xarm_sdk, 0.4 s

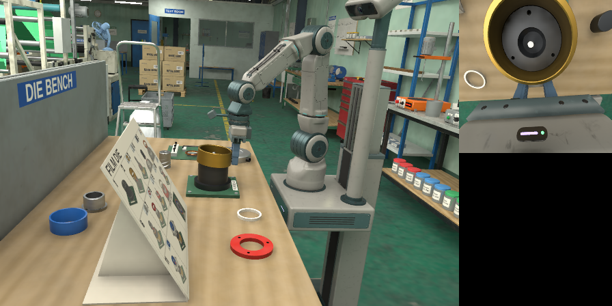R 361 167 102, 4 1 -100, -1 -100 -1, 28. Base. Camera 499 1352 471, -10 -96 -28, -99 8 6
arm.set_servo_cartesian([361.3, 166.6, 102.1, -179.7, -2.2, -0.3])
arm.set_gripper_position(215)
base.move(0.0, 0.0, 0.0)

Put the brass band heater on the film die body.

arm.set_servo_cartesian([360.2, 165.7, 55.0, -180.0, -1.1, -0.8])
arm.set_gripper_position(2)
